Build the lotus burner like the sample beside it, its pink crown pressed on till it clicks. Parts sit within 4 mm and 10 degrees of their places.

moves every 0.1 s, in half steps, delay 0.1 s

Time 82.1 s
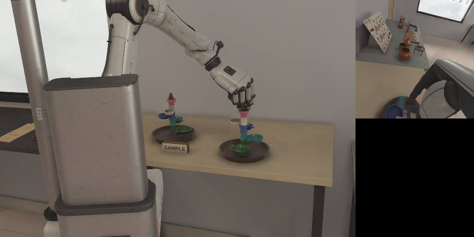C519 R561612616522594527575501434007t521545677i523582678m509564589r486561579l469559572e468511537

R499496498t500498500i499502500
R499484498t500495500i499507500m500499502r500499502l500499502
R497470499t500490500i499514500m500501505r500500505
R489454492t500486500i499518500m500500507r500499506l501497507
R480448481t500491500m500496508r500499504l501499505
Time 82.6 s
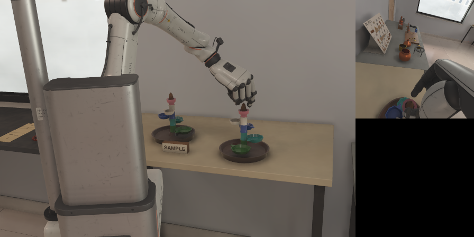C519 R560608615522593528575502434021t521536677i522593678m509564593r486561583l469558575e467511536

R465448464m500498509r500496506l501499503
R450454451m500499508r500497505l500500502
R446460448m500500503r500499506l500500502
R453466454m499500503r500500503l500500502
R466476467r500500503l501500502
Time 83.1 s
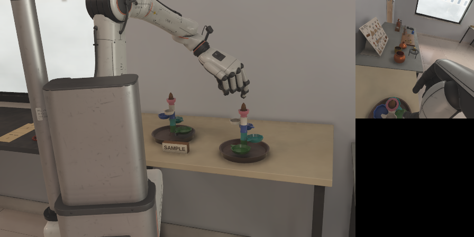C519 R549595605523593528575501434031t521529677i521603678m509561604r486557592l469556581e458508522

R479486479l501500502
R489494492l501500502
Rl500500502
Rl500499502
hold
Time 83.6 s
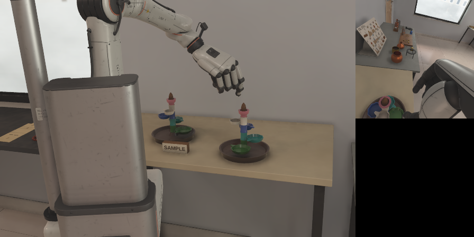C519 R545592601523593528575502434032t521529677i522603678m508561605r486557594l469556584e454507515

hold
Rl501500500
hold
hold
hold
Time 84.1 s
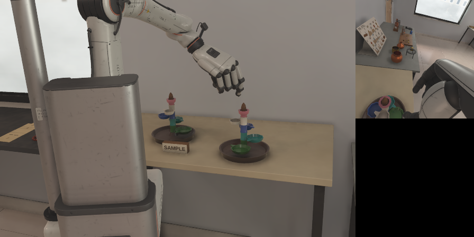C519 R545593601522594528575502434032t521529677i522603678m508561605r486557594l470556585e454507515

hold
hold
hold
hold
hold
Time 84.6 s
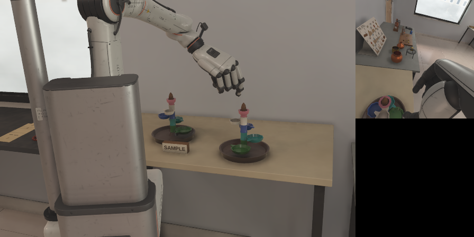C519 R545593601522594528575502434032t521529677i522603678m508561605r486557594l470556585e454507515

done
